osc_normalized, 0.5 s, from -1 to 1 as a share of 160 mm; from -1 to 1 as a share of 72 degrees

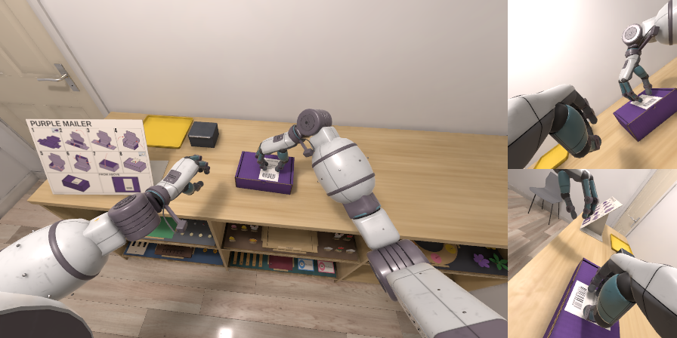R 655 -11 100, 1 0 -100, 16 99 0, 29, tips 22 33 153, 30 83 155, 6 83 154. L 526 222 169, 56 -14 -82, -79 20 -58, 25, tips 22 -35 153, 30 -80 154, 6 -81 154. Base. Head 6 50. Camera 123 7 710, 64 6 -76, 10 -100 0

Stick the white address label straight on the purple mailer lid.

[-0.011, -0.004, -0.006, 0.000, 0.000, 0.000, 0.50, 0.000, 0.000, 0.000, 0.000, 0.000, 0.000, 0.000, 0.000, 0.000, 0.002, 0.001, 0.001, 0.000, 0.000, 0.000, 0.58, 0.000, 0.000, 0.000, 0.000, 0.000, 0.000, 0.000, 0.000, 0.000, -0.002, 0.000, 0.000, 0.000, 0.000]
